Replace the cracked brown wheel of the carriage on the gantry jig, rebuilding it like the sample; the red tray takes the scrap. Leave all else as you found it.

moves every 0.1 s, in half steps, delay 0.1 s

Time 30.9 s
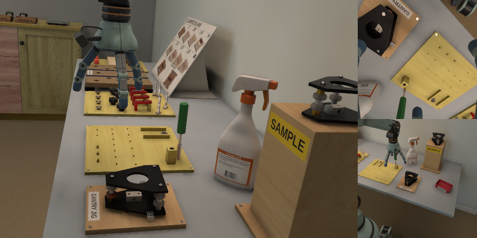C521 R466556440500600500460500592142t500418647i571541647m429541647e384465435

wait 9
R500500500500502500500t500501500i499500500m501500500
R500500500500510500500t500512500i490494500m510494500
R500500500500520500500
R500500500500536500500t500511500i491495500m509495500
R500500500500548500500t500507499i491495499m509495499
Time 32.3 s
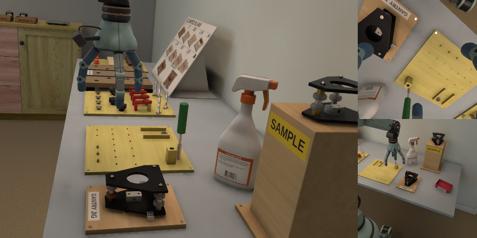C521 R466556440500600500471500596126t500429647i562535647m438535647e384465435

R500500500500554500500t500506500i491495500m509495500
R500500500500554500500t500505500i491495500m509495500
R500500500500542500500t500506500i490494500m510494500
R500500500500528500500t500507500i490494500m510494500
Rt500508500i490494500m510494500
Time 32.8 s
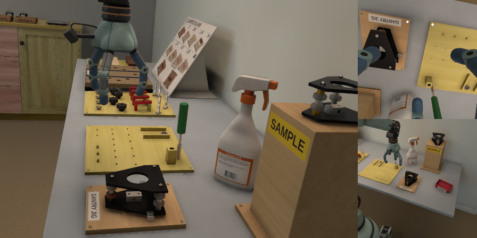C521 R466556440500600500516500599100t500438647i549528647m451528647e384465435

R500500500500504500500t500508500i490494499m510494499
Rt500508500i490494495m510494495
Rt500508500i490494491m510494491
Rt500508500i489494487m511494487
Rt500511495i490494490m510494490 B500499500
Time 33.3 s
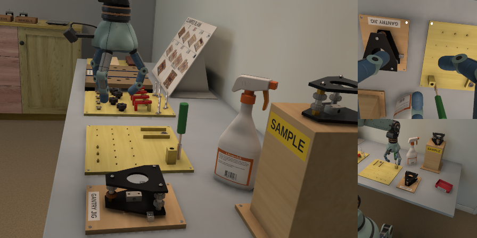C521 R466556440500600500520500598068t500450647i533519641m467519641e384465435

Rt500512491i491495494m509495494 B499494500
Rt500512489i491495498m509495498 B497485500
Rt500513490i489494499m511494499 B496478500
Rt500510494i490494500m510494500 B495474500
Rt500507497i496497500m504497500 B495475500
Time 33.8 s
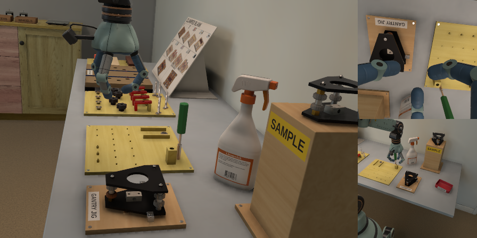C521 R467556432500600500520500598033t500469635i519511633m481511633e385465430

Rt500505499i496498500m504498500 B496480500
Rt500504500 B498489500
Rt500505500
Rt500507500
Rt500506500
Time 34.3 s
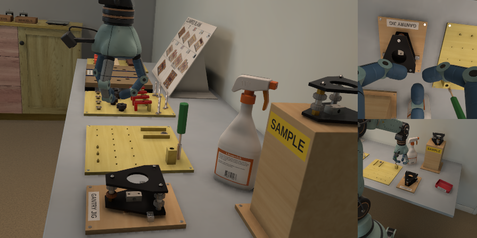C521 R469556425500600500520500598020t500477633i513508633m487508633e387465421

Rt500506500
Rt500501499i498499499m502499499
Rt500503497i494496496m506496496
Rt500501499i498499499m502499499
Rt500504498i496497497m504498497
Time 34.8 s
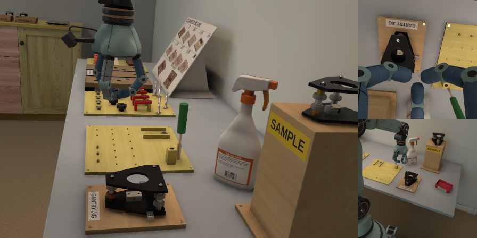C521 R469556426500600500519500598011t500484631i510506631m490506631e387465421

Rt500501502i503502502m497502502
hold
R502502500500506500500
R504504498500516500500
R508510494500534500500
R514516489500554500500
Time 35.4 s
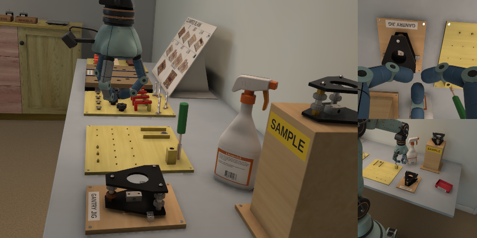C521 R469556425500600500525500597013t500485633i512507632m488507632e388465421

R519520487500572500500
R523524485500588500500
R525528483500596500500
R525530483500600500500
R525528483500598500500
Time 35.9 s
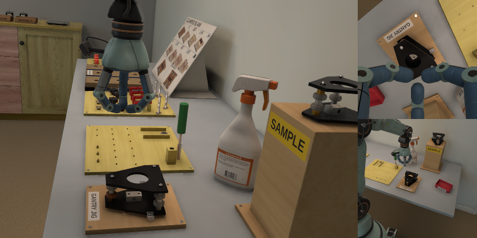C521 R475562422500600500582500557013t500485633i512507632m488508632e395467421

R525528483500598500500
R525528483500598500500
R525528483500598498500
R525528483500598498500
R525528483500600500500
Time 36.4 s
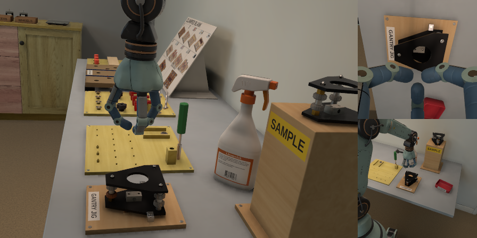C521 R482570417500600500595500468013t500485633i512507632m488508632e403471420

R525528483498598500500
R525528483498600500500
R523528483500600498500
R525528483500598498500
R525528483500596500500
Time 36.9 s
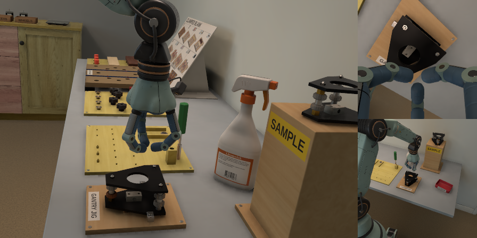C521 R489578413500600500529500404013t500485633i512507632m488508632e412476418

R525528483500598500500
R523526485500594500500
R519524487498582500500
R516520489498566498500
R512512491500546498500
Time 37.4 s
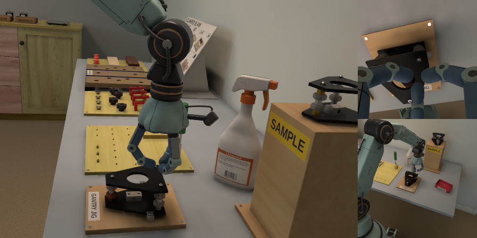C521 R495585408499600500444500417013t500485633i512507632m488508632e420482416

R506506494500528500500
R502504498500512500500
hold
hold
R500508502500500500500
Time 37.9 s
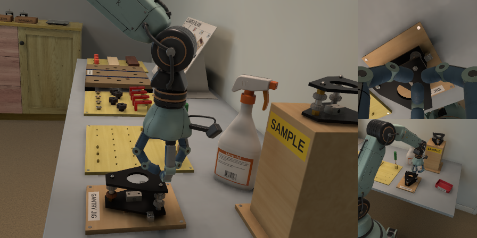C521 R497587407500600500426500433013t500485633i512507632m488508632e422483416

R498520504500502500500
R498526506
R498526504500502500500
R500524502
R500520502
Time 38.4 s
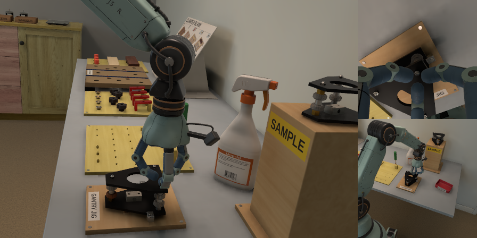C521 R497592408500600500425500434013t500485633i512507632m488508632e423485416

R500512502
R500506500
hold
hold
R500500500t500499500
R502496500t500505500i496497500m504497500
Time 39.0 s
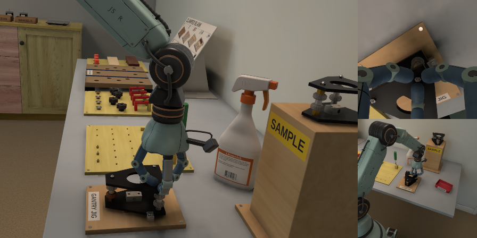C521 R497595408500600500425500434013t500486632i512508632m488508632e424486416

hold
hold
Rt500505500i496498500m504498500
Rt500504500i496498500m501500500
Rt500505500i500501500m500501500
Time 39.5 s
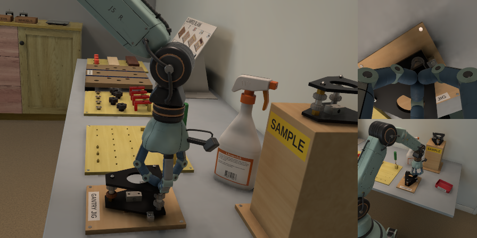C521 R497594408500600500425500434003t500492633i508505633m491505633e424486416

Rt500503497i495497496m505497496
hold
R498502498t500503497i494496496m506495496
Rm507496496
Rt500505497i493497496
Ri492496495m508496495
Rt500506496i491496494m509496494
hold
Rt500507495i490495493m510495493
hold
Rt500508494i489494492m512494492
Rt500509494i488494491m512494491
hold
Rt500510493i487493490m514493490
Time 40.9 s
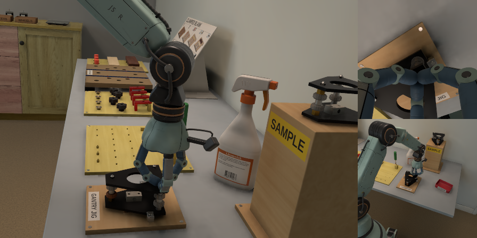C521 R497594408500600500425500434002t500492633i508504633m491505633e424486416

Ri486493489m514493489
Rt500511492i485493488m515492488
R500502500
Rt500512491i484492487m516491487
Ri483491485m517491486
Rt500513490
Rm518490485
Rt500514489i482490483m519490484
hold
Rt500515488i480490482m520489483
hold
Rt500516487i479489480m521489481
R500502500500496500500
R500502500500492500500t500516486i478489479m522488479
R500502500500488500500t500517486i478488478
R500502500500484500500t500517485i477488477m523487478
R500502500500476500500
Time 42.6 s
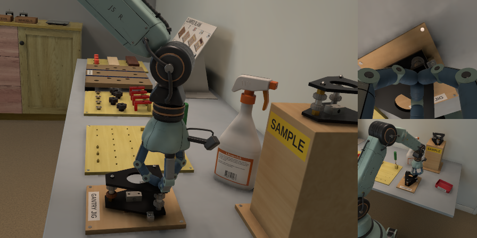C521 R497594408500600500430500429002t500492633i508505633m491505633e424486416

R500502500500468500500t500518484i477487476m524487476
R500502500500460500500i476487475
R500502500500450500500t500519483i476487474m525486475
R500502500500436500500i475486473m525486474
R500502498500422500500t500520482i475486472m526486473
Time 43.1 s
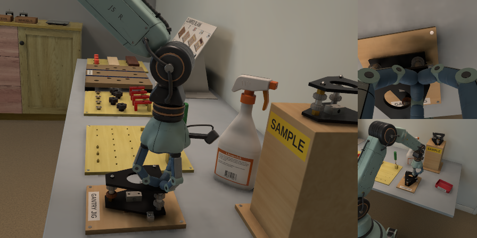C521 R497594408500600500461500408002t500493633i508505633m491505633e424486416

R500502498500406500500
R500502498500390500500t500520481i474486471m527486472
R500502498500384500500
R502502498500382500500
R502502498500382500500
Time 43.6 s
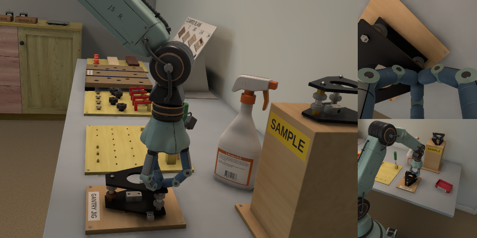C521 R497594408500600500553500415002t500492633i508504633m491505633e424485416

R502502498500382500500
R502502498500384500500
R504502498500382500500
R504502498500382500500
R504502500500382500500
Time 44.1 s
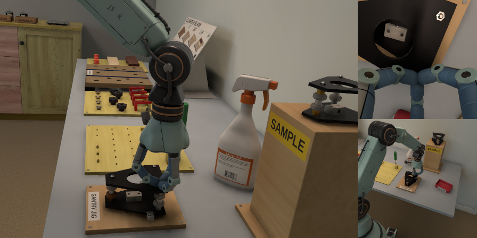C521 R497594408500600500600500509002t500492633i508504633m491505633e424485416

R504502500500382500500
R504502500500382500500
R504502500500382500500
R504502502500382500500
R504502502500382500500
